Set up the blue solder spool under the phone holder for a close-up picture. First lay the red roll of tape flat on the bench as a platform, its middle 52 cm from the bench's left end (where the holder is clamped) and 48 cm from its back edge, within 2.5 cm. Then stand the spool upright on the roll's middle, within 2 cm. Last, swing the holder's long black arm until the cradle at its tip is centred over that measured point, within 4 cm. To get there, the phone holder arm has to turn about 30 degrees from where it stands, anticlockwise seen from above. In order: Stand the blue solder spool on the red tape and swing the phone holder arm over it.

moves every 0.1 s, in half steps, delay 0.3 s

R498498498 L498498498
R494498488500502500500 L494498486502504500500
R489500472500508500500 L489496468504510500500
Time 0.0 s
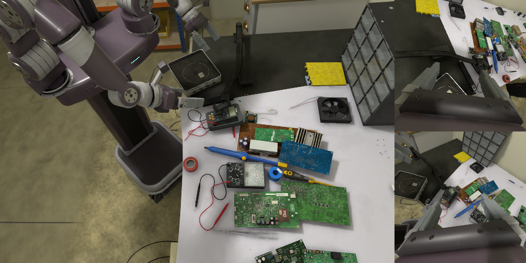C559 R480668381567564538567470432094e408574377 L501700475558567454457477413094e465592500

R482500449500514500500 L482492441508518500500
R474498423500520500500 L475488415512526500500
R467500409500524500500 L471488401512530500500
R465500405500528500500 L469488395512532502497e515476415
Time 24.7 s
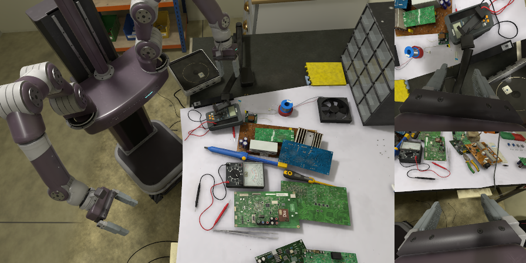C559 R425718301572564473491470405094e376624354 L515719449515594468412527539060e464609465

hold
hold
hold
hold
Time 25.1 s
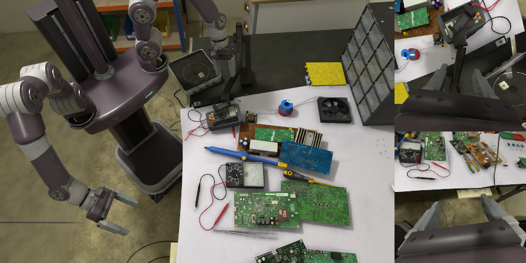C559 R426718301572564473491470405094e376624354 L513720449514594469413527542060e464609465

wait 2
L500512498
L502526494
L506540488
L508548484
L506548486
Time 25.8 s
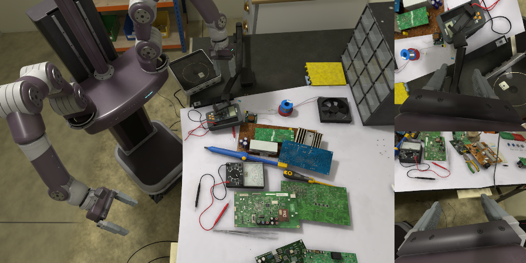C559 R425718301572564473491470405094e376624354 L513722449514594469413527542060e467611465

L504542488
L504534490
L504524492e522518495
L500512496e514510498
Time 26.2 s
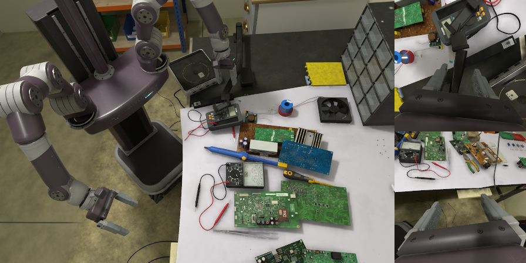C559 R426718301572564473491470405094e376624354 L515733446514594469413526542060e475618463

hold
hold
L498498500500500500463
hold
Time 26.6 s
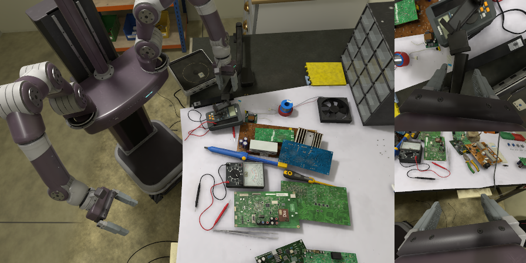C559 R426718301572564473491470405094e376624354 L516737444514594469413527542060e478620463

L500498502
hold
L502498502
L516498500500496500500
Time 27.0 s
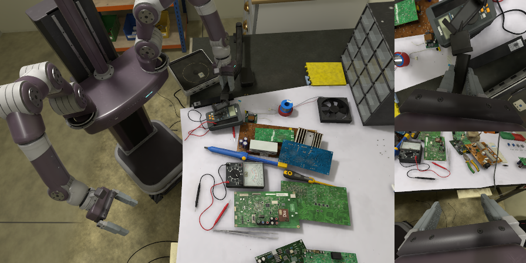C559 R426718300572564473491470405094e376624354 L516737444514594469413527542026e478620463

L536498497500490500500
L554498494500484500500
L568498494500480500500
L578498498500476498500
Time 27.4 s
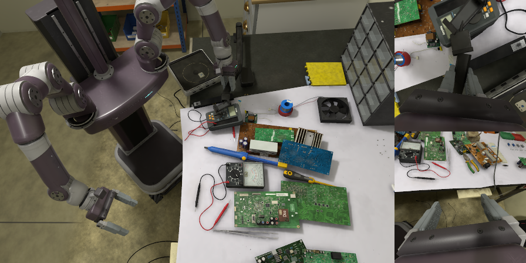C559 R425718300572564473491470405094e376624354 L519737443515594470412527540027e481620462

L586498499498474498500
L592498503498474498500
L596498507500472498500
L592498511500472498500
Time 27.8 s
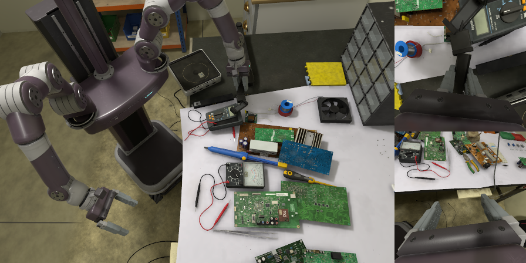C559 R425718300572564473491470405094e376624354 L536737442519594472407526525027e488624460

L589498515500474498500
L581498518500476498500
L571496518500478496500
L555496516500482496500
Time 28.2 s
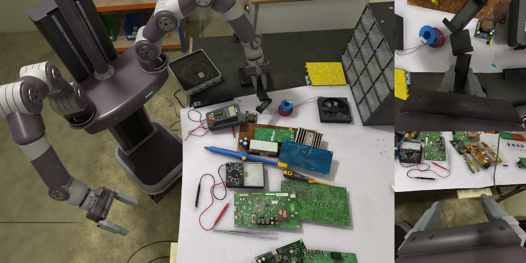C559 R426718301572564473491470405094e376624354 L556737444524594477403526506027e497630460

L540496513500486498500
L524496507500492498500
L512496504500496498531
hold
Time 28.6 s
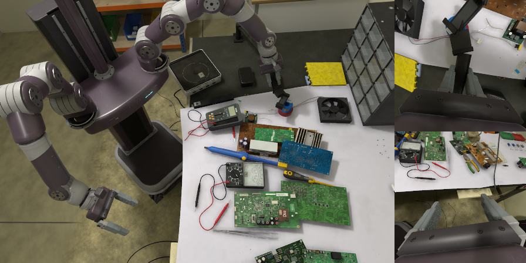C559 R426718301572564473491470405094e376624354 L569737447527594480404526493027e502636461

hold
hold
hold
hold
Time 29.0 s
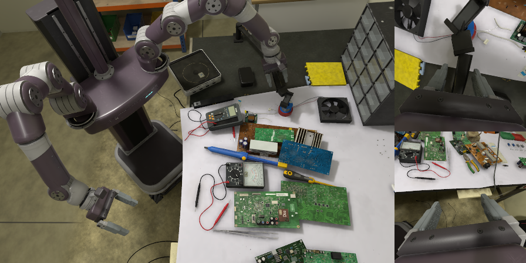C559 R426718301572564473491470405094e376624354 L571737448528594481404527492058e502637461

hold
L494484504
L488466506
L476446509
L464432511500500500510
L450426510
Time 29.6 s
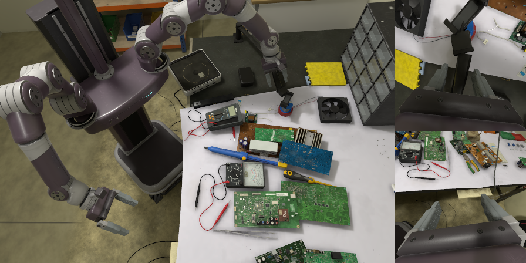C559 R426718301572564473491470405094e376624354 L570735448528594481404527491058e500634461

L438428506500500500508
L434436502
L436444500500500502504
L450456500
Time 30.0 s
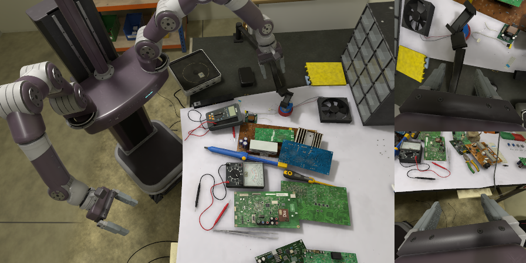C559 R426718301572564473491470405094e376624354 L562720450529594481404528491076e488621463

L464470499
L482486501
L494496500
hold
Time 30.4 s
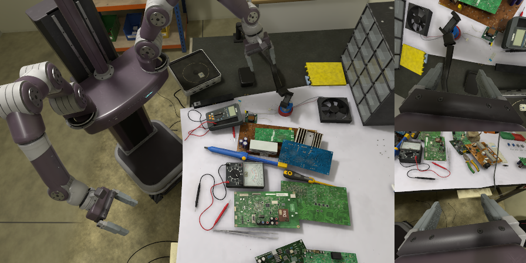C559 R425718301572564473491470405094e376624354 L550709450529594481404528491080e477613463

hold
hold
hold
hold
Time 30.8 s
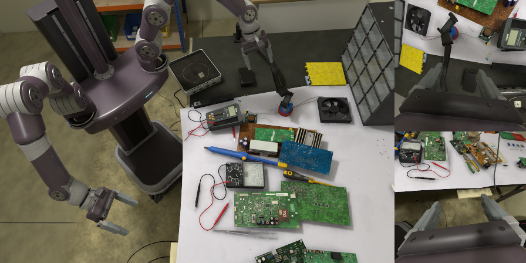C559 R426718301572564473491470405094e376624354 L549709450529594481404527491080e476612463

hold
hold
hold
hold
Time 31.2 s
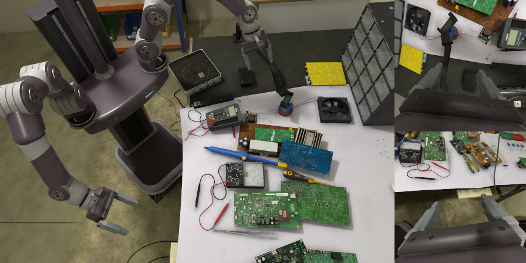C559 R426718301572564473491470405094e376624354 L548709450528594481404527491080e476612463

hold
hold
hold
hold
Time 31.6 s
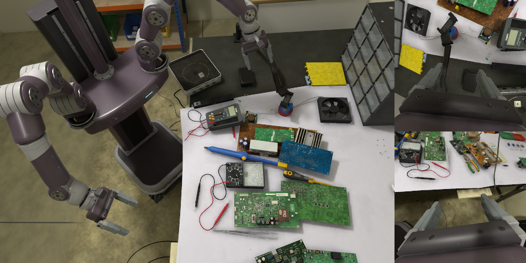C559 R426718301572564473491470405094e376624354 L548709450528594481404527491080e476613463

done
